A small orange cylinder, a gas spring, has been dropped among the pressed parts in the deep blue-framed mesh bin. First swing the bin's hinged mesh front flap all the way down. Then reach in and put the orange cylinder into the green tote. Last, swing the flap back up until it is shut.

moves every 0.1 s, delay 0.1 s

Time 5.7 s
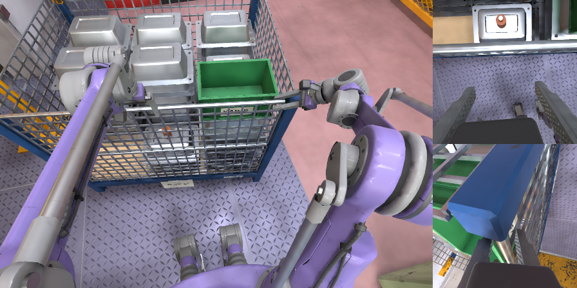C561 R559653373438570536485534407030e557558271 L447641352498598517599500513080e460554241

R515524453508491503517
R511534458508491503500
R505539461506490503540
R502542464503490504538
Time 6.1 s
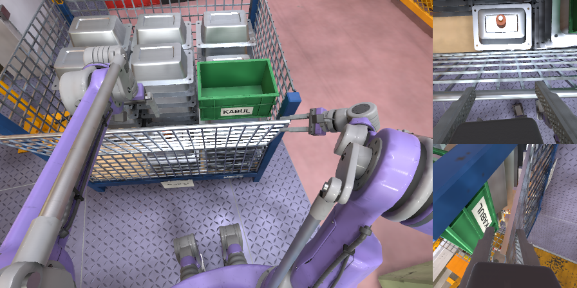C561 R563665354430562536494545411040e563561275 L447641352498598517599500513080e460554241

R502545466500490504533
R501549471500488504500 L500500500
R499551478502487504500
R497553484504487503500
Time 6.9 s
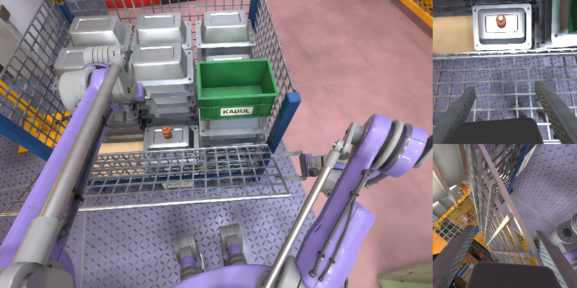C561 R562705335416553513521555419080e585592301 L447640352498598517599500513080e460554241

R490544498515479499500
R491539495517479498500
R492535495518479498500
R492533497518480499500
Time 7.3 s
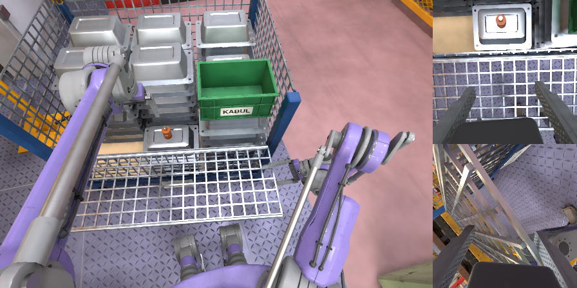C561 R559729333416554496548571448080e587615310 L447641352498598517599500513080e460554241

R493532500518481499500
R494530503519482500500
R495529505520483499500
R495528508522484499500
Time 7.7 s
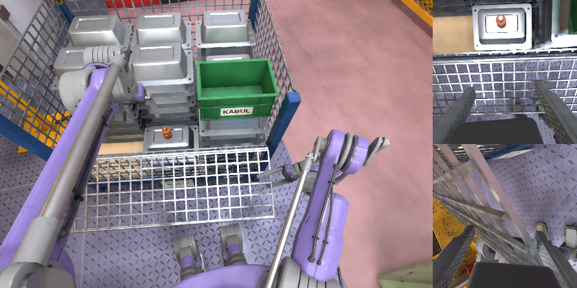C561 R558744333419558489559580486080e585628314 L447641352498598517599500513080e460554241

R495527510522485498500
R496525513522486496500
R496523516522486495500
R496521518522487494500
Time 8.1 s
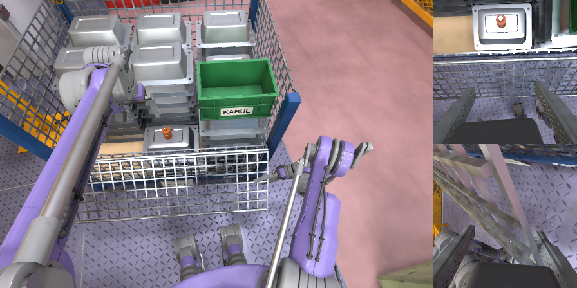C561 R557758338424565492561574528080e582636315 L447641352498598517599500513080e460554241

R497518520523488493500
R498514523523489492500
R498511525523489492500
R499507525523489492500
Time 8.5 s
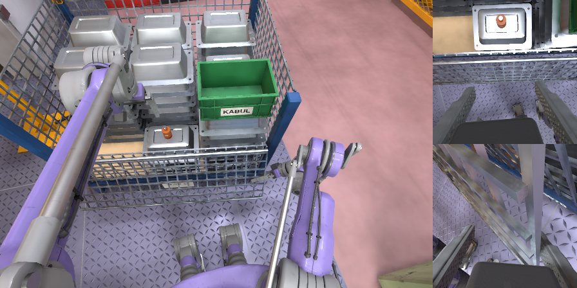C561 R556766348432573503559553561080e579639317 L447641352498598517599500513080e460554241

R500503525521490493500
R502499521517492494500
R502497517514495496500
R501498509508498497500
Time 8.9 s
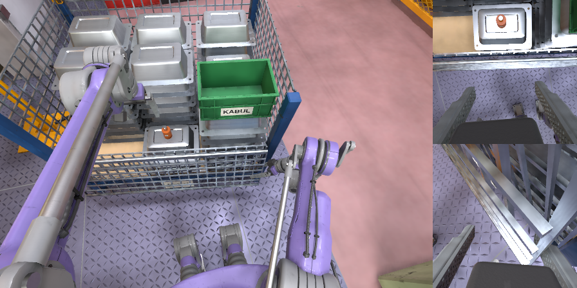C561 R556768358437576515552528581080e577638317 L447641352498598517599500513080e460554241

R501500503
hold
R500500501500500500500
L500503501500500500476
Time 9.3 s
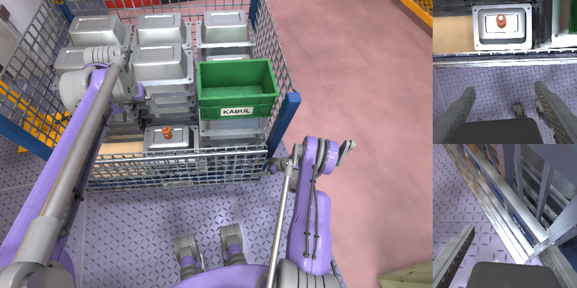C561 R556768359438577518552523582080e577638317 L447641352498598517599500513080e460554241

L499516509501500500500
L498532517502500500500
L496544523502500500500
L496550526503500500500
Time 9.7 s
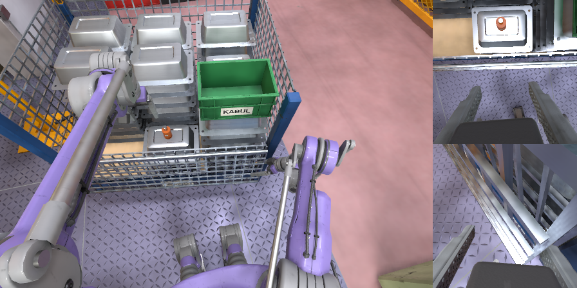C561 R556768359438576518552523582080e577638317 L447650357498598519599500513056e459558249

L496551527503500501500
L496551527503500501500
L496552527503500500500
L496552527503500500500
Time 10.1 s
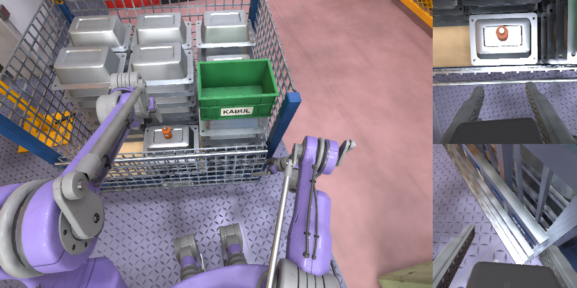C561 R556768359438577518552523582080e577638317 L445670368497597523599500513056e458564262

L496551527503500500500
L496551527503500501500
L496552527503500501500
L496551527503500500500
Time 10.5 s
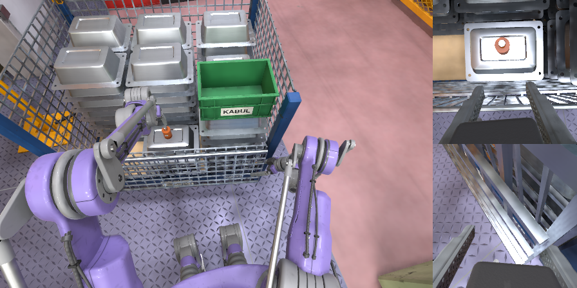C561 R556768359438577518552523582080e577638317 L443693380496596527599500513056e456578278

L496550526503500500500
L496548524503500500500
L497541521503500500500
L497532517503500501500
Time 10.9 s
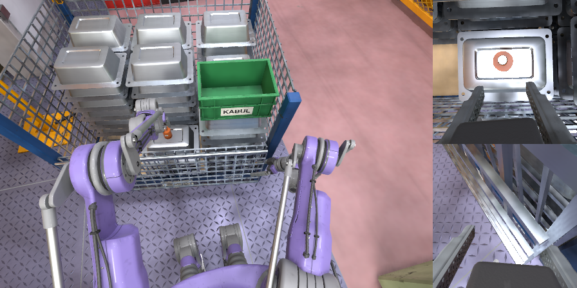C561 R556768359438577518552523582080e577638317 L441716391496595531599500513056e454597291

L498518510
hold
hold
hold
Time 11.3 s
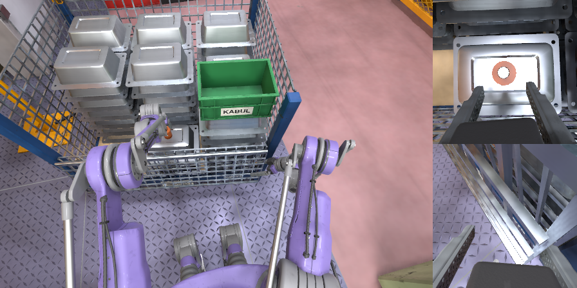C561 R556768359438576518552523582080e577638317 L441725396495594534599500513056e454606294

L499512509
L498524517
L498527516
L499523510
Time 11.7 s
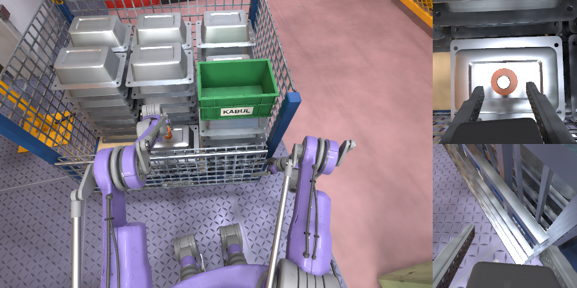C561 R556768359438577518552523582080e577638317 L440731400495594534599500513056e453612297

L499513505
hold
L500500500
L500500499500500500460
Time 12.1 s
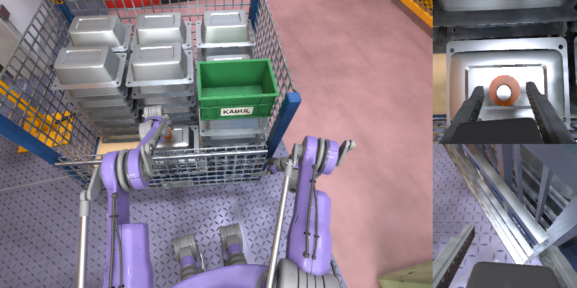C561 R556768359438576518552523582080e577638317 L440736402495594534599500513056e453620298

L500500500500500500460
L500500500500500500460
L500500500500500500460
L500500500500500500469
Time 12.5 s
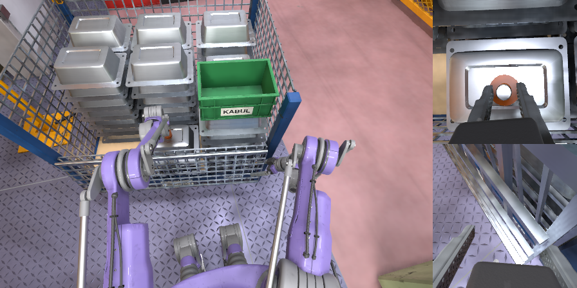C561 R556768359438576518552523582080e577638317 L440736402495594534599500513024e453620298

hold
hold
hold
L503483500
L505465500
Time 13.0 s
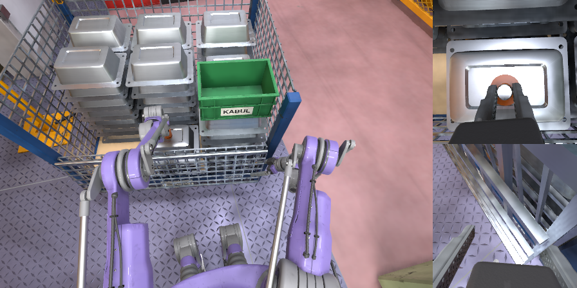C561 R556768359438576518552523582080e577638317 L440736402496594534599500513020e453620298

L509452500501500499500
L512445499
L514443499
L515445500502500500500
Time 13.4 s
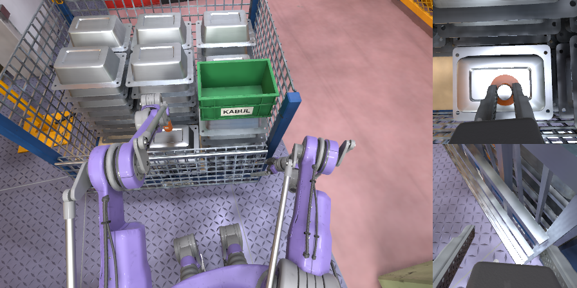C561 R556768359438576518552523582080e577638317 L444715402496594534599499513020e455605294

L516446500
L515445499502500499500
L516445499
L516446500
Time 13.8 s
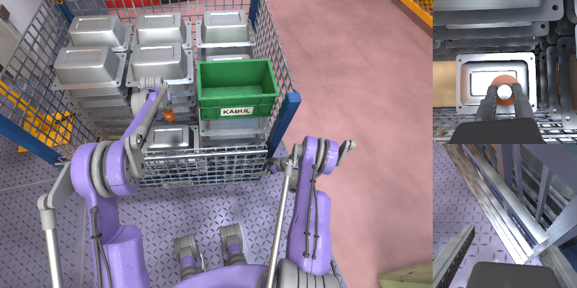C561 R556768359438576518552523582080e577638317 L451691402497593536599498513020e458590287

L516446500501501499500
L517447500502501499500
L518447499
L520447499502500499500
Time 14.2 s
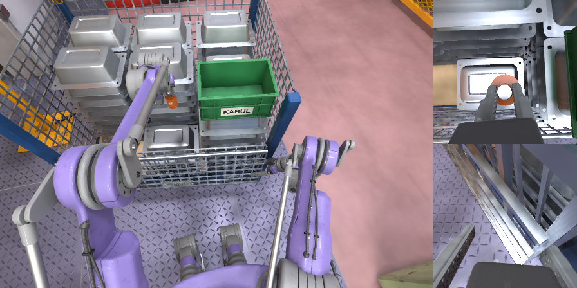C561 R556768359438576518552523582080e577638317 L459665402498593538599497512020e462578278

L522448499
L522449500501501499500
L526450500501501499500
L529452500502501498500
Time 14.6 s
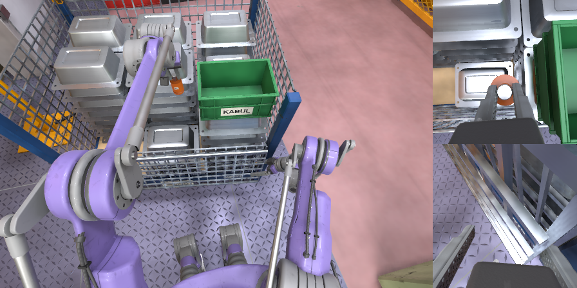C561 R556768359438576518552523582080e577638317 L468645402500592539599495511020e464575275

L535459499
L539468499501501498500
L541480500500501497500
L537491500500501497500
